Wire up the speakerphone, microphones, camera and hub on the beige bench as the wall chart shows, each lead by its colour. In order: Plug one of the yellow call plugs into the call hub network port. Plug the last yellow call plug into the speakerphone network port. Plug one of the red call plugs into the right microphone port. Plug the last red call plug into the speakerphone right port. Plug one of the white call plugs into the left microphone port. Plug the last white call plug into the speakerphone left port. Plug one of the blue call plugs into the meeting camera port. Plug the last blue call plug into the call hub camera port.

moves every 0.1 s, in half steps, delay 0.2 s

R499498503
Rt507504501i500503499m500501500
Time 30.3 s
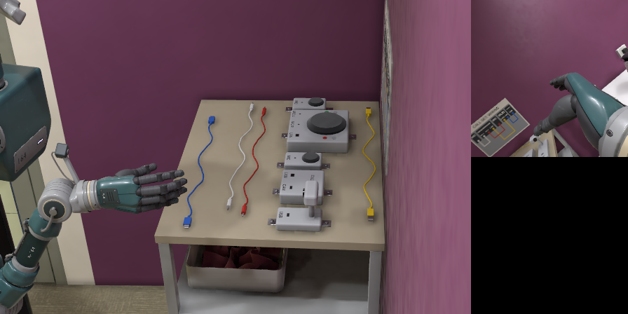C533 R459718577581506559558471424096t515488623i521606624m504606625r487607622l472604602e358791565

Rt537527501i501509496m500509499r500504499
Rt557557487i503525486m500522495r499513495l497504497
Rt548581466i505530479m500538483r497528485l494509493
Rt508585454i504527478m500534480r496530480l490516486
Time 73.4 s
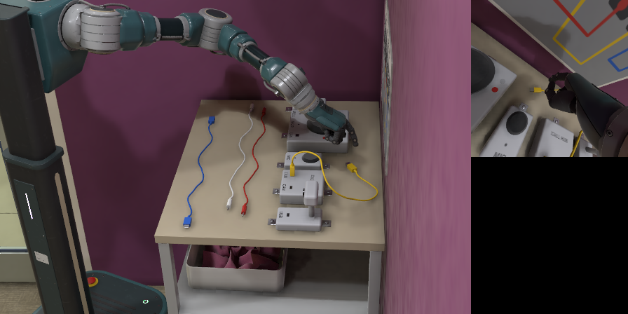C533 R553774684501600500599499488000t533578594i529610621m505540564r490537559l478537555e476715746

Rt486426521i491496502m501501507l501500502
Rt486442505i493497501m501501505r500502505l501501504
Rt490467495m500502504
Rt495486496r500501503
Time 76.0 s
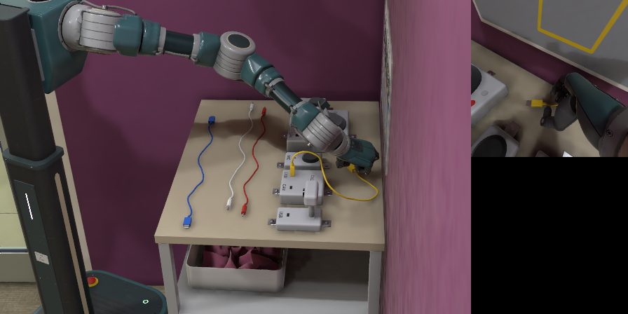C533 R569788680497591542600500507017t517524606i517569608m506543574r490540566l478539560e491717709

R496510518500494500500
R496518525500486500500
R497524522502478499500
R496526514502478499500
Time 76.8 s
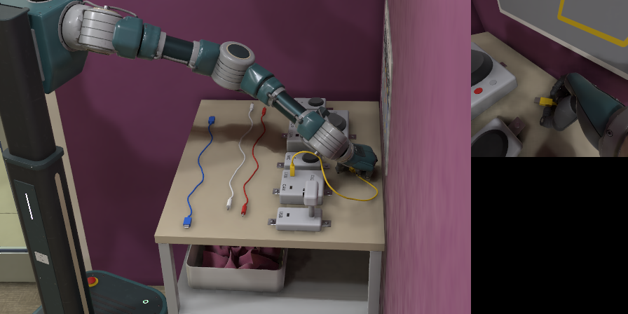C533 R568795686491590542597500522016t517525606i517569608m506543574r490540566l478539560e490722704

Rt499500501
hold
hold
R496502501i499500501
R496498501t499503501i500498501
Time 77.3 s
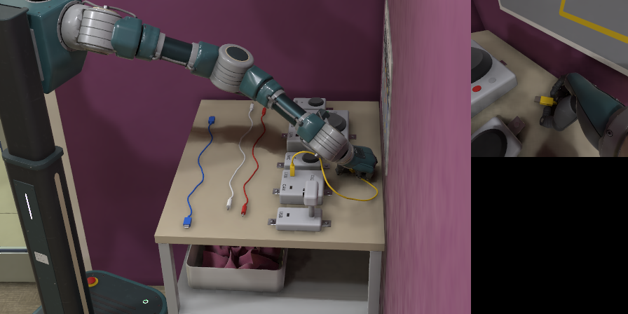C533 R568796686491590542597500523016t518525606i517569607m506543574r490540566l478539560e489723703

Rt499505501i500496501
Rt500505500i501495500
Ri501495500
Ri501495500
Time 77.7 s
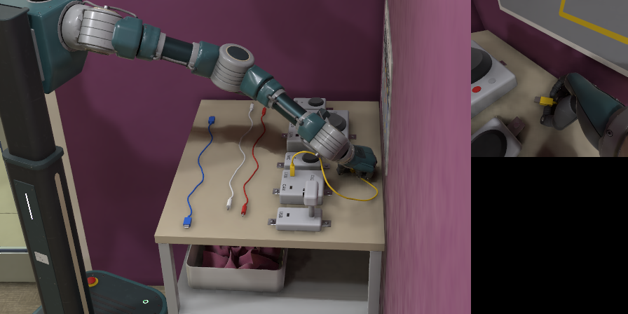C533 R568796686490590542597500523011t518528607i518565608m506543574r490540566l478539560e489723703

Rt499502500i500495500
Rt499502500i500495500
Rt500503500i501495500
Rt500500499i500499499
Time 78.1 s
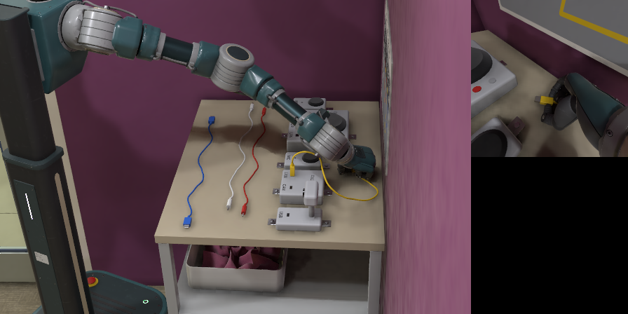C533 R568796686490590542597500523006t518531607i518560608m506543574r490540566l478539560e489723703

Rt500503498i500497498m500500498r500501499l501500498
Rt501505497i501495497m500500497r500500497
Rt500504498i501496498m500500497l501500497
Rt500504498i501495497m500500497r500500497
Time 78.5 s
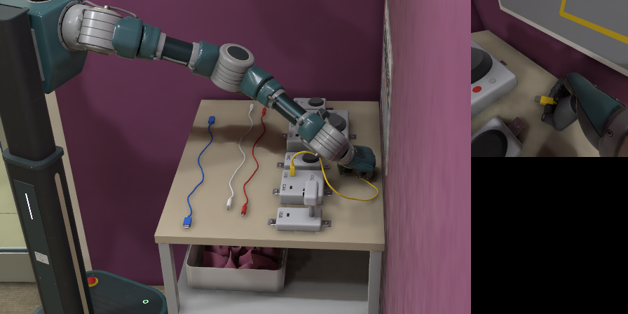C533 R568796686490590542597500523004t518532606i518559608m506543572r490540564l479539558e489723703

Rt499501499i500496498m500500497r500500497l500500498
Rt499500499i500498499m500500497r500500497l500500498
Rm500500497l500500498
Rr500501498l500501498
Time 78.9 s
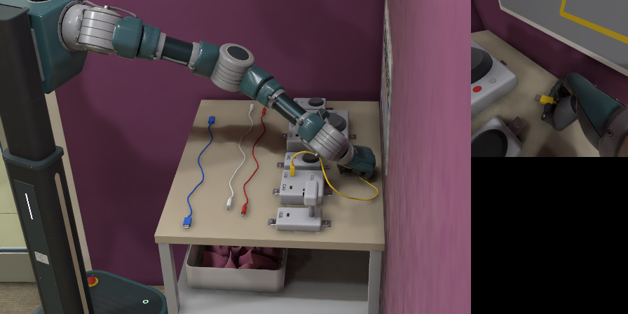C533 R568796686490590542597500523004t518532606i518559607m506543568r490540561l479539555e489723704

R496496499499498498500i500497499m500501499
R492482503496496495500t500505498i501494497r499502499
R487466506492492490500t500508497i502491496m500501499r499501499l500501499e504480530
R480456515485486482500i502491495m500501498r500501498
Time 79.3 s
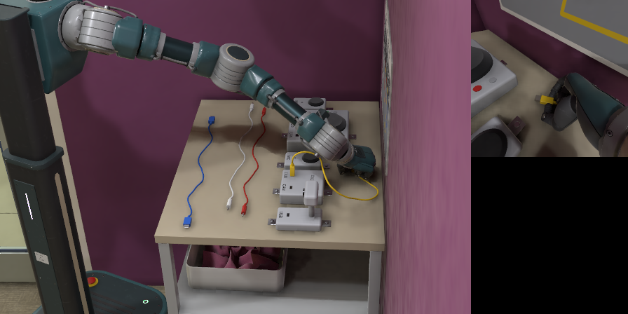C533 R568796686491591541597499524005t518532606i518559607m506544566r490541559l479540553e489723704

R472454522479480476500t500509496i502489495m500500497r500501498l500501498
R464456529473476471500t500511495i502488494m500500498
R460460531470476468500t500513493i502486492r500501499
R457464534469474466500t501515492i503484490
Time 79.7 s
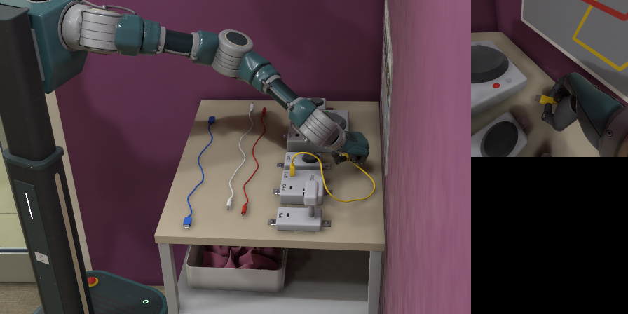C533 R564786689503596526592487537004t518533606i519559608m506545564r490542557l478542552e488718721

R457468534469472466500t501517490i501483488m500500499
R455470535470472468500t502519489i501481487e458514568
R455474535470474468500t503521487i505479485e454516562
R455476535471474466500i505479485e448522558
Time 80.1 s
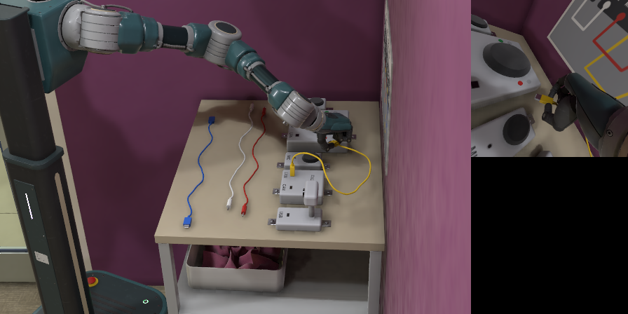C533 R557780695521597509581478555004t518533607i518559608m506545563r490543556l478542551e481720735

R453478535469472466500t502522486e444530551
R455480535470472468500e440534548
R455482535470474468500e438536541
R457484534471474466500e436536535
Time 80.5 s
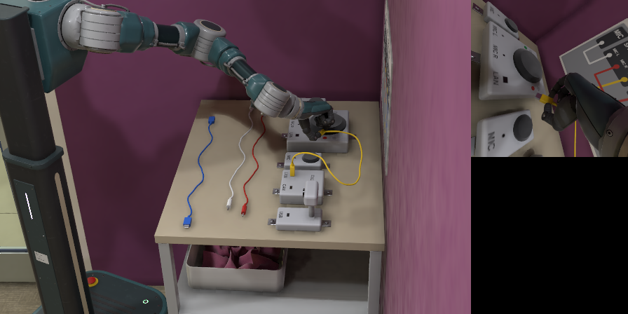C533 R548774703546588493560475576004t518533607i518558608m506545563r490543556l478542551e467725750

R457484534471474466500e434538529
R459488533471474466500e434540523
R461492533469472466500e436536518
R464494529470472468500e450518520
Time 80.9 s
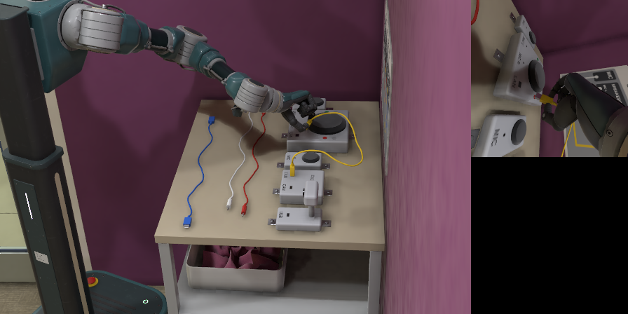C533 R541770709566574486542479589004t518533607i518558608m506545563r490543556l478542551e456731756

R467498528472474467500t502520487i505481486e465500521
R476504523475478471500t501516491i504484490m500501499r499501499l500501499e478494516
R485508518479482476500t500511494i502488493r499501498e488496508
R495512510486486484500t500510494i502489493e501498502
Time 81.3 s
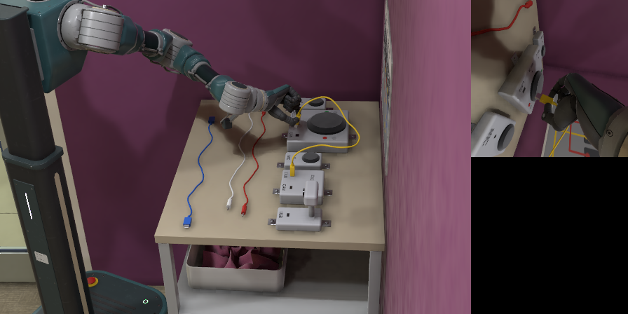C533 R534769716585551487519494598004t518533607i518558608m506545562r490543556l478542551e444735762

R502516506490492491500e508498497
R503510501496496495500m500500501r500500501l501499500e508498497
hold
hold
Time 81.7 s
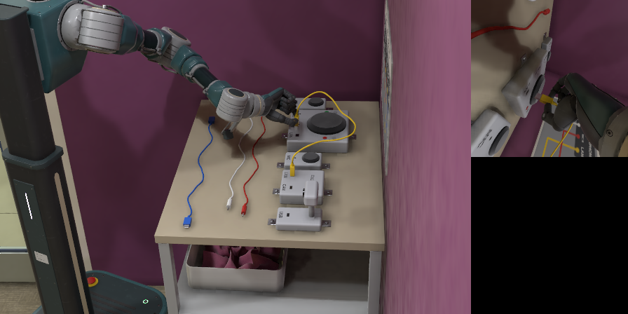C533 R535772718590542489512500599005t518533607i518559608m506546562r489544555l478542550e444734762

hold
hold
hold
hold
hold
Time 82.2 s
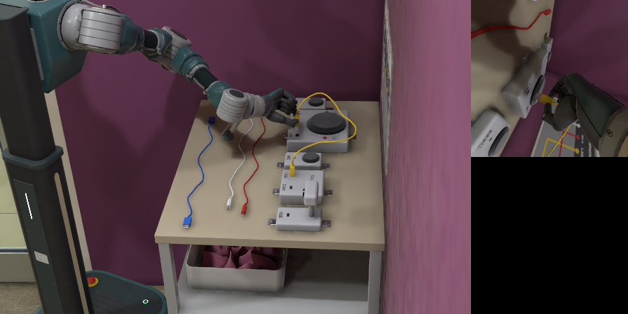C533 R535771718590542490512500599005t518533607i518559608m506546563r490543556l478542550e444734762

hold
R496510499501496496500e494520489
R496520499501492491500e486538479
R496522499e487536481
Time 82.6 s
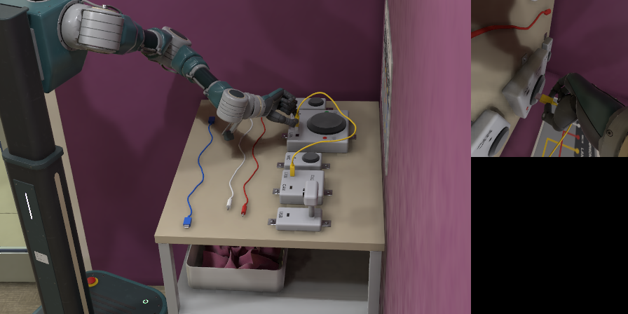C533 R535771718590542490512500599005t518533607i518559608m506546563r490543556l478542550e444734762

R496514501e492520488
R496510501
R497510499
R497512499
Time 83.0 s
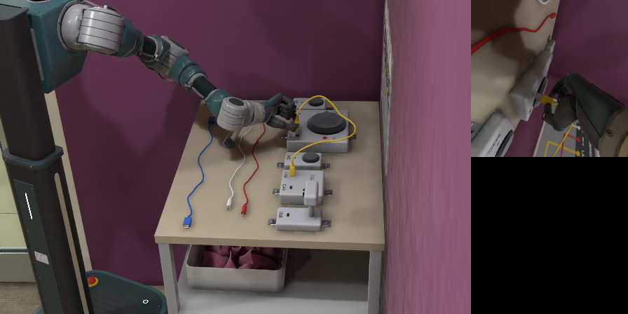C533 R535775718592539493508499600005t518533607i518559608m506546563r490543556l478542550e441740759

R497510499502500499500
R496508499
Rt500512494i503487492
Rt501514492i504485490
